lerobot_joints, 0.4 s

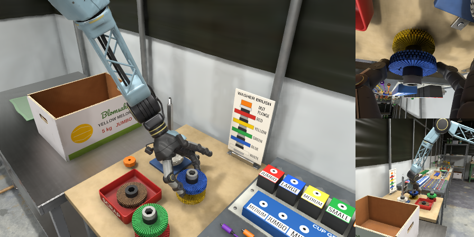R joints -24 63 -5 94 -65 35 50, 788 105 67, 31 -50 -81, 86 51 1, 91, tips 0 -62 176, 30 118 163, 0 52 178, -30 119 162. Torso joints 632. Camera 441 -408 664, 44 74 -51, 86 -51 0
{"j1.pos": -24.4, "j2.pos": 63.5, "j3.pos": -4.9, "j4.pos": 93.6, "j5.pos": -65.1, "j6.pos": 34.9, "j7.pos": 50.4, "grip.pos": 60, "thumb_x.pos": 0.0, "thumb_y.pos": -61.8, "thumb_z.pos": 176.0, "index_x.pos": 30.3, "index_y.pos": 118.3, "index_z.pos": 162.6, "middle_x.pos": 0.0, "middle_y.pos": 52.3, "middle_z.pos": 177.7, "ring_x.pos": -30.3, "ring_y.pos": 119.0, "ring_z.pos": 161.7, "t1.pos": 631.9}

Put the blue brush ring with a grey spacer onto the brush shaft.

{"j1.pos": -23.3, "j2.pos": 58.0, "j3.pos": -3.4, "j4.pos": 95.8, "j5.pos": -63.2, "j6.pos": 37.2, "j7.pos": 46.5, "grip.pos": 49, "thumb_x.pos": 0.0, "thumb_y.pos": -37.3, "thumb_z.pos": 174.5, "index_x.pos": 30.3, "index_y.pos": 109.3, "index_z.pos": 169.1, "middle_x.pos": 0.0, "middle_y.pos": 19.7, "middle_z.pos": 172.8, "ring_x.pos": -30.3, "ring_y.pos": 106.3, "ring_z.pos": 170.1, "t1.pos": 632.3}
